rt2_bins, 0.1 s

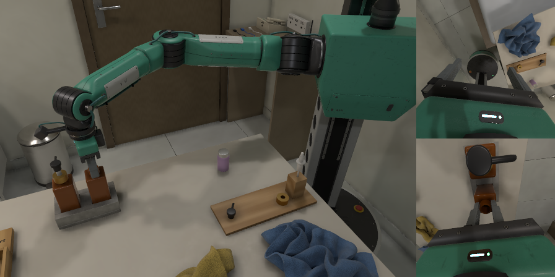R 508 -783 146, -1 0 -100, -81 -58 1, 26. L 572 45 374, 0 0 -100, 0 -100 0, 110. Base. Camera 1118 -375 740, -79 -12 -60, -14 99 -1

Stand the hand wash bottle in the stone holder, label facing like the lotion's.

0 128 128 128 128 128 128 162 128 128 128 128 128 128 0 128 128 128
